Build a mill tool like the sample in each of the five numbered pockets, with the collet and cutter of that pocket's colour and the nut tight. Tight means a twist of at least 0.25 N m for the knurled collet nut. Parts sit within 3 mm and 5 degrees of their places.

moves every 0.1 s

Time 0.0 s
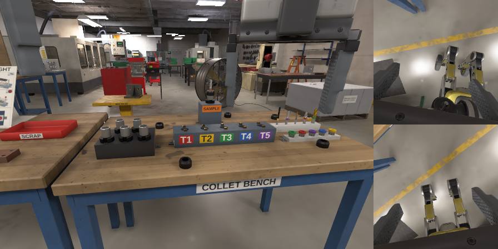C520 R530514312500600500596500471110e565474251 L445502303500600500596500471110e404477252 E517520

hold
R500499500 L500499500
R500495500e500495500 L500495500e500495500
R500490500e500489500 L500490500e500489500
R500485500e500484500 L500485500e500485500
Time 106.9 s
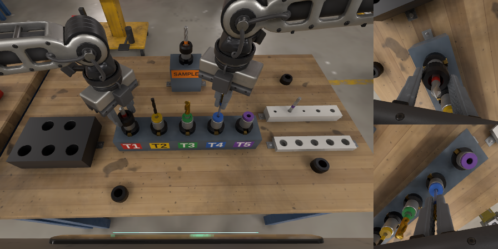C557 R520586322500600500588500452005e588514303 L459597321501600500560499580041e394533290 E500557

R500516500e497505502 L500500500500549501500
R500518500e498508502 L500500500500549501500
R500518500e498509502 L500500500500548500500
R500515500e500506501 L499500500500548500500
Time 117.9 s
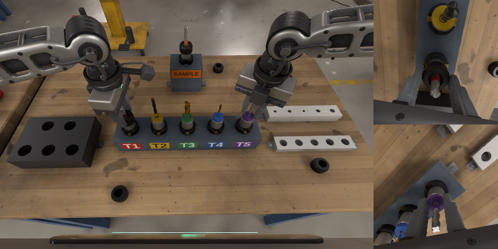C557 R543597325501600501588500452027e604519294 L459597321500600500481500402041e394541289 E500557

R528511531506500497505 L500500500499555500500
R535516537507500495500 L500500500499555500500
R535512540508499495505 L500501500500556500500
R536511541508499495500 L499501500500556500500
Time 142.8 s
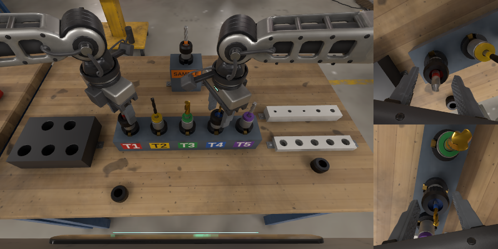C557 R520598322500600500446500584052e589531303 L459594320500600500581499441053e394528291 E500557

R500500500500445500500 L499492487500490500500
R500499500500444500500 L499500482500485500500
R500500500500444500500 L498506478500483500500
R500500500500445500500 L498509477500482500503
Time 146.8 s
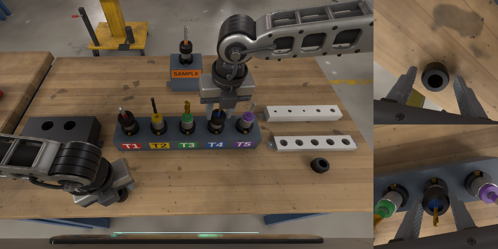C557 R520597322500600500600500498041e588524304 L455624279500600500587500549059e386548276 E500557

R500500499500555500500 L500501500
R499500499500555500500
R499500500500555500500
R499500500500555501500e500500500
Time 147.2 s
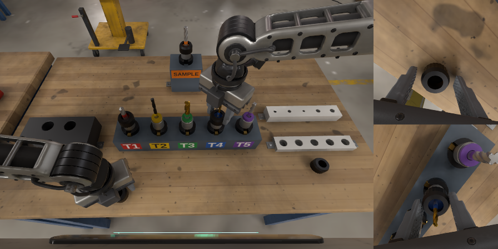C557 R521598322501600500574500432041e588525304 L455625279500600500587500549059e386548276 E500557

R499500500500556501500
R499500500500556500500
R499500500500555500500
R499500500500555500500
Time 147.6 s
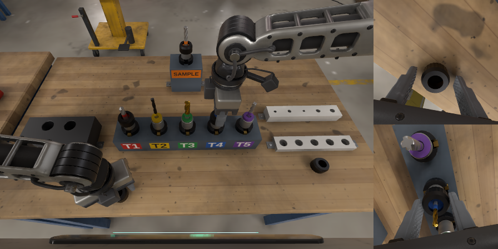C557 R521598322501600500499500400041e588526304 L455625279500600500587500549059e386548276 E500557

R499500500500556501500
R499500501500556501500
R499500501500555500500e500501500
R499500501500555500500
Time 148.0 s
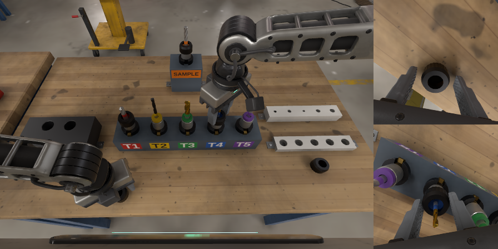C557 R521598322500600499419500442041e588528304 L455625279500600501587500549059e386548276 E500557

R499500501501555500500
R499500501501556500500
R499500501500556500500e500501500
R500500501500555500500
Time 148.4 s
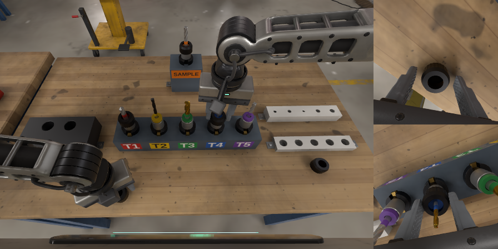C557 R520598322500600500402500521041e588529303 L455625279500600500587500549059e386548276 E500557

R500500501500555500500
R500500501500556500500
R500500501500556500500
R500500501500555500500
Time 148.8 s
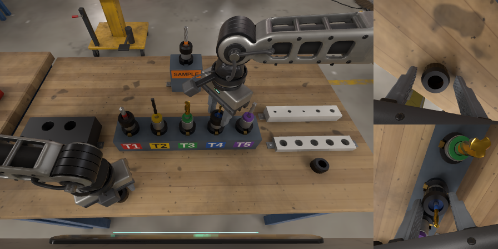C557 R520598322500600499441500581041e589531303 L455625279500600500587500549059e386548276 E500557

R500500501500551500511e500500500
R500500500500532500500
R500500500500512500500
hold
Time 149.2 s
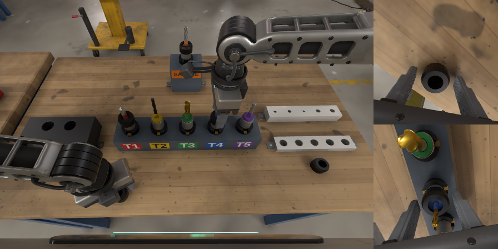C557 R520598322500600500497500600052e589531303 L455625279500600500587500549059e386548276 E500557

R500500500500496500500
R500500500500476500500
R500500500500456500500
R500500499500447500500
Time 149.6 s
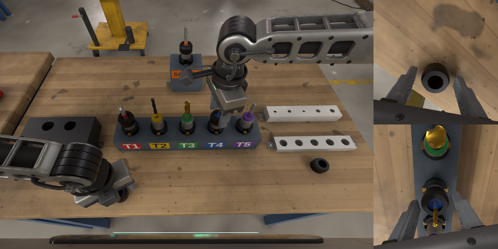C557 R520598323500600500464500593052e589531303 L455625279500600500587500549059e386548276 E500557

R500500499500445500500
R500500500500444500500
R500500500500444500500
R500500500500445500500e499494501
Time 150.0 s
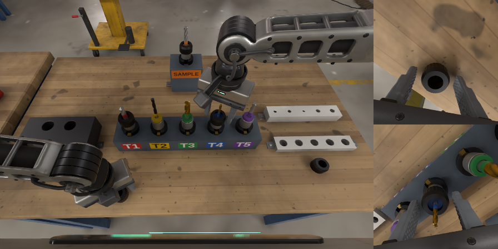C557 R520598322500600500407500536052e589530303 L455625279500600500587500549059e386548276 E500557

R500500500500445500500
R500500500500445500500
R500500500500445500500
R500500500500445500500
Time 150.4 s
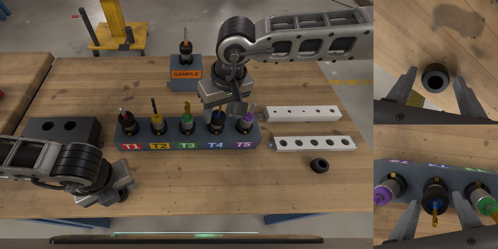C557 R520598322500600500410500455052e588528304 L455625279500600500587500549059e386548276 E500557

R500500500500445500500e499494501
R500500500500444500500
R500500500500444500500 L500500500
R500500500500445500500
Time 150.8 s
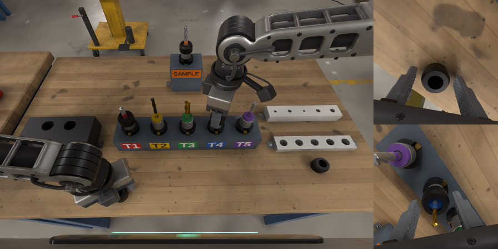C557 R520598322501600500464500407052e588526304 L455624279500600500587500549059e386548276 E500557

R500500500500445500500
R500500500500445500500
R500500500500445500500
R500499500500445500500e501494500
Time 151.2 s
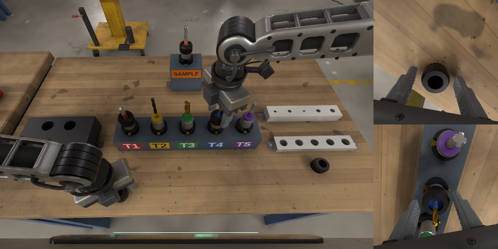C557 R520598322500600501553500415052e588526304 L455624279500600500587500549059e386548276 E500557

R500500500499445500500
R500500500499444500500
R500500500500444500500
R500500500500445500500
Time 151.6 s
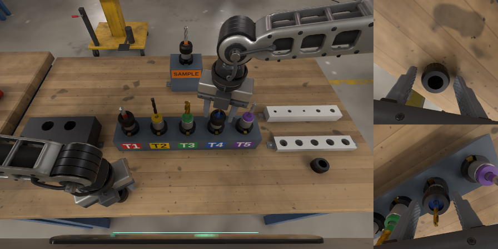C557 R520598322500600500599500483052e588524304 L455625278500600500587500549059e386548276 E500557

R500500500500445500500
R500500501500445500500e499494500
R500500500500445500500
R500500500500445500500
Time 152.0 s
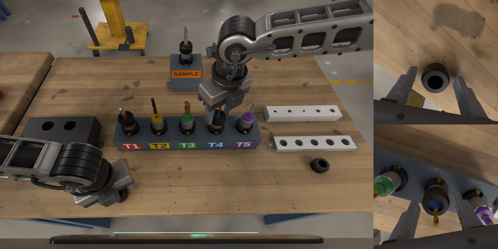C557 R520598322500600500579500561052e587523304 L455625278500600500587500549059e386548276 E500557

R500500500500448500500
R500500500500468500500
R500500500500489500500
hold
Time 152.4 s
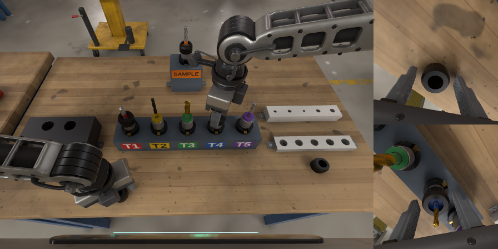C557 R520598322500600500540500592052e587523304 L455625278500600500587500549059e386548276 E500557

hold
R500500500500500500460
R500500500500500500460
R500500500500500500460
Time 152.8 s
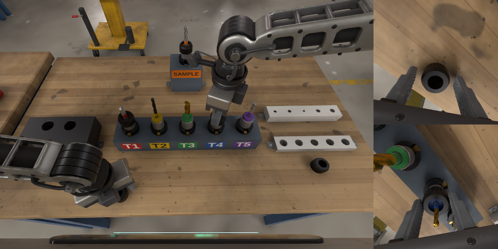C557 R520598322500600500540500592041e587523304 L455625278500600500587500549059e386548276 E500557

hold
R500500500500504500500
R500500500500522500500
R500500500500542500500
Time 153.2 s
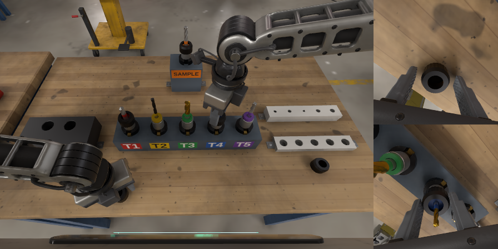C557 R520598322500600500560500580041e587523304 L455625278500600500587500549059e386548276 E500557

R500500500500551500500
R500500500500552500500e500499499
R500500500500552500500
R500500500500553500500
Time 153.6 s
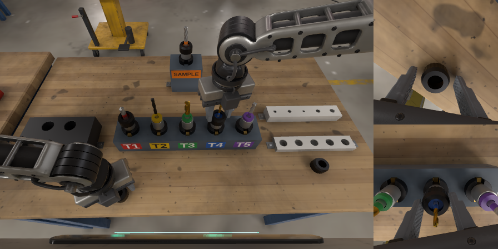C557 R520598322500600500599500514041e588524304 L455625279500600500587500549059e386548276 E500557

R500500500500553500500
R500500500500553500500
R499500500500553500500
R499500500500552500500e498500501
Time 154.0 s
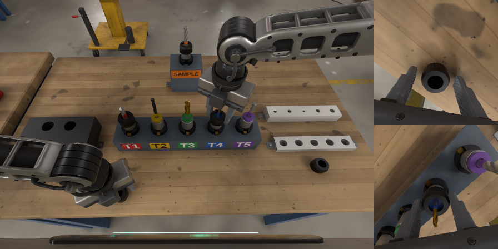C557 R520598322500600500579500439041e588525304 L455625278500600500587500549059e386548276 E500557

R499500500500552500500
R499500500500553500500
R499500500500553500500
R499500500500553501500
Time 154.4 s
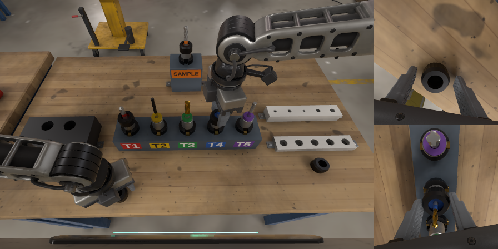C557 R521598322501600500512500401041e588526304 L455624279500600500587500549059e386548276 E500557

R499500500500552501500
R499500500500552500500e500501500
R499500500500553500500
R499500500500549500500
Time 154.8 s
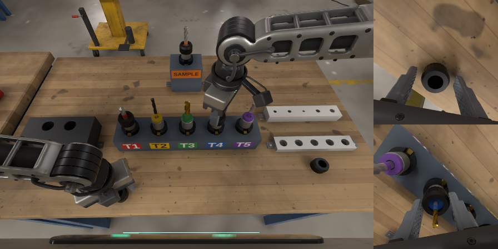C557 R521598322501600500446500416041e588527304 L455625279500600500587500549059e386548276 E500557

R499500501500531501500
hold
R500500500500503500500
hold
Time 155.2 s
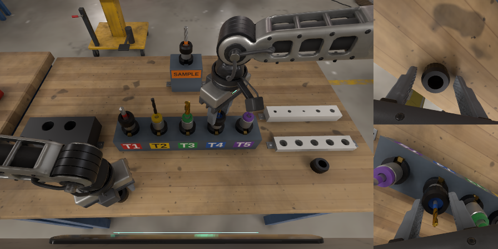C557 R520598322500600500425500433041e588528304 L455625278500600500587500549059e386548276 E500557

hold
R500500500500521500500
R500500500500539500500e500500500
R500500500500529500500
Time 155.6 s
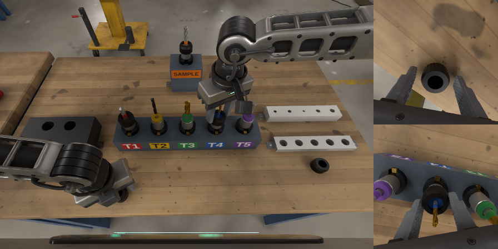C557 R520598322500600500408500461042e588528303 L455625278500600500587500549059e386548276 E500557

R500500500500512500500
hold
hold
R500501500500501500512 L500500500500500500460
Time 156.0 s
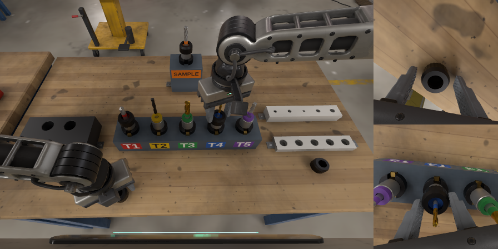C557 R520598322500600500406500465041e588528304 L455625278500600500587500549057e386548276 E500557

L500500500500500500460
L500500500500500500460
L500500500500500500490
R500498500 L500499500500500500490
R500493500 L500494500500500500490
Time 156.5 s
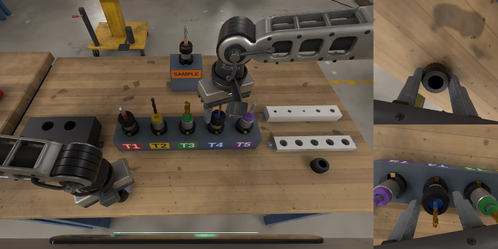C557 R520598322500600500406500466054e588528303 L455625278500600500587500549041e386548276 E500557

R500485500 L501485501500499500500
R503473499500498500500 L503473506500495500500
R506464497500495500500 L506463512500491500500
R512467496500489500500 L510460517500486500500e505483515
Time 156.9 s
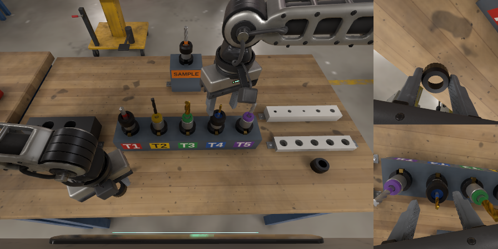C557 R522587322500600500407500463054e591523302 L457614281500600500583500556041e386544278 E500557

R518476494500484500500 L513462521500483500500
R521485494500482500500 L514465523499482500500
R521492493499482499500 L514468524499481500500
R521498493499481499500 L513470524500481500500
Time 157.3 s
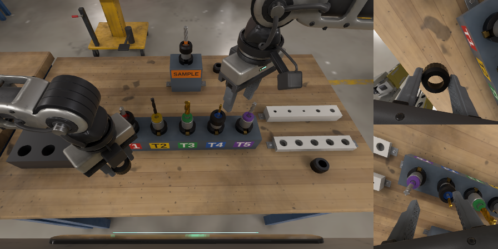C557 R530580319500600500420500440054e598519297 L462598291500600500565500576041e390538286 E500557

R521501493500481500500 L513471523501481500500
R521503493500482500500 L513472523500481500500
R521505493500482500500 L513473524500482500500
R521507494500481500500 L513473524500482500500
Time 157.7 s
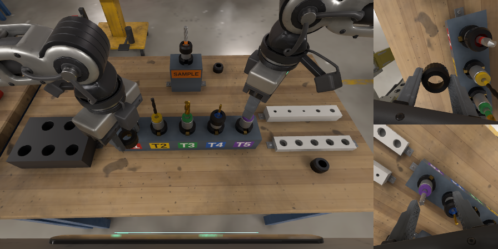C557 R539581316500600500440500420054e607520291 L468586301500600500541500591041e396533293 E500557

R521507494500481500500e515500484 L514474523500481500500
R521508493500481500500 L514476523500481500500
R521509493500481500503 L513478524501482500500
R522509493500481500500 L513480523501482500500
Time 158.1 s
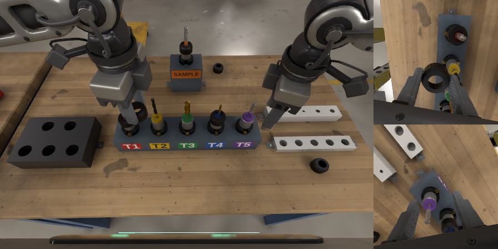C557 R549585314500600500466500406057e614522283 L474575311500600500514500599041e403529298 E500557

R521509493500482500500 L513483523500482500500
R521509493500482499500 L511491520500484500500
R521509493500481499500 L509499517501486500500
R521509493500481500500 L506506511501491500500
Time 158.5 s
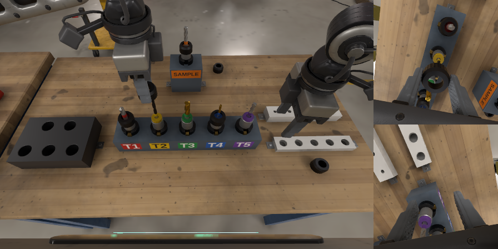C557 R558588310500600501493501400057e620523274 L479571320500600500489500599041e409526302 E500557

R521509493499481500500 L503510505500496500500
R521509493499481500500 L501508501
R521509494500481500500
R521509493500481500500 L500500500
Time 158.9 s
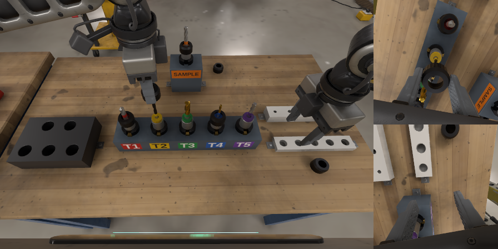C557 R567592308500600500522500402057e624525265 L479574321500600500485500599041e410528303 E500557

R521509493500482500500
R521510493500482500500
R521510493500481500500
R522511493500481500500
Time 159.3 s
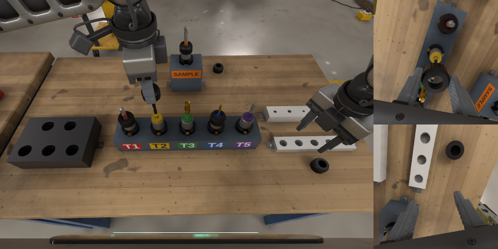C557 R576597304500600500548500412057e627526256 L479574321500600500485500599041e410528303 E500557

R522512494501481500500
R521513493500481499500
R521514493500481499500
R521516494500481500500
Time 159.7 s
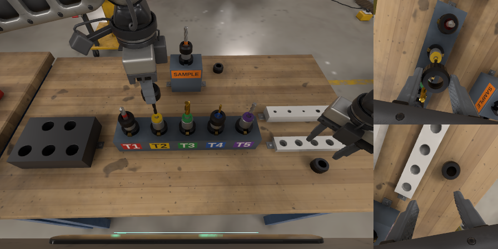C557 R586602302500600500571500430057e629526248 L479574321500600500485500599041e410528303 E500557

R521518493500482500500
R520523494500483500500
R517526494500485500500
R511522497500490500500
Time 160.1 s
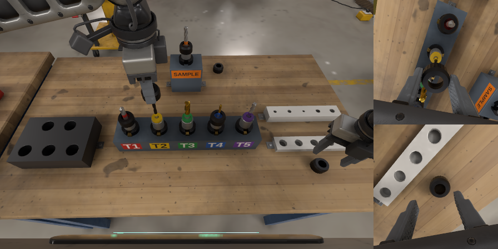C557 R594612299500600500587500450057e629527244 L479574321500600500485500599041e410528303 E500557

R505516498500495500500
R501509500
hold
hold
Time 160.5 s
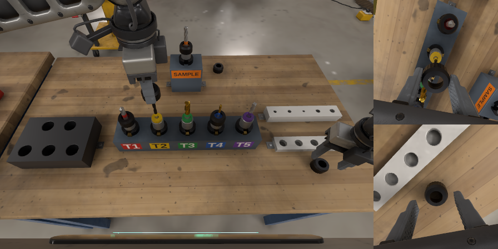C557 R596617299500600500589500454057e629527245 L479574321500600500485500599041e410528303 E500557

hold
R500504499 L500505500
R500509499 L500512500500499500500
R499515499 L500522500
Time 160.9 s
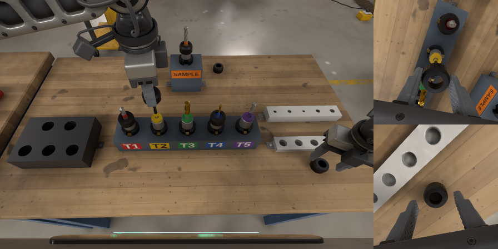C557 R596619298500600500589500454057e629528246 L479576322500600500485500599041e410529303 E500557

R499519500500501499500 L500530500
R500517500 L500533500e499513498
R500511500 L500532500e499512498
R500506499 L500525500
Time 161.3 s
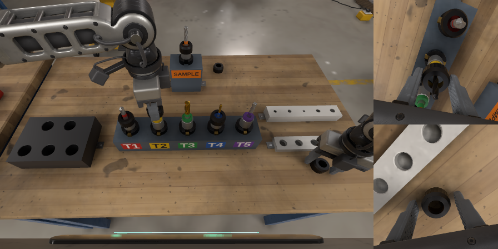C557 R595626298501600500589499454057e629529249 L479591321500600500484500599041e410534302 E500557

L500518500
L500513499
L501511499
L501509500
